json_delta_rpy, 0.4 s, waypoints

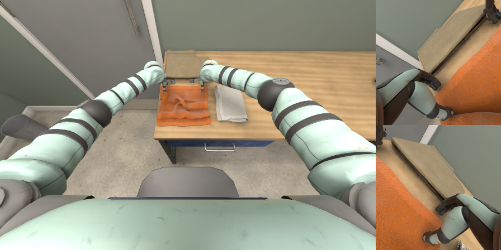R 659 -83 818, -4 0 -100, 100 0 -4, 51, tips 13 8 105, 18 71 105, 3 71 105. L 652 132 818, -4 0 -100, -100 1 4, 51, tips 13 -7 105, 18 -71 105, 3 -71 105. Base. Head 0 57. Camera 112 0 1379, 45 0 -89, 0 -100 0

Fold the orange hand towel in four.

{"right": {"position": {"x": -0.1, "y": -0.3, "z": -3.7}, "thumb": {"thumb_x": 0.0, "thumb_y": -0.5, "thumb_z": 0.0}, "index": {"index_x": 0.0, "index_y": -0.1, "index_z": 0.0}, "middle": {"middle_x": 0.0, "middle_y": -0.1, "middle_z": 0.0}}, "left": {"position": {"x": -0.2, "y": 0.2, "z": -4.0}, "thumb": {"thumb_x": 0.1, "thumb_y": -0.2, "thumb_z": 0.0}, "index": {"index_x": 0.0, "index_y": -0.5, "index_z": 0.0}, "middle": {"middle_x": 0.0, "middle_y": -0.5, "middle_z": 0.0}}, "head": {"pan": -0.2, "tilt": -0.1}}
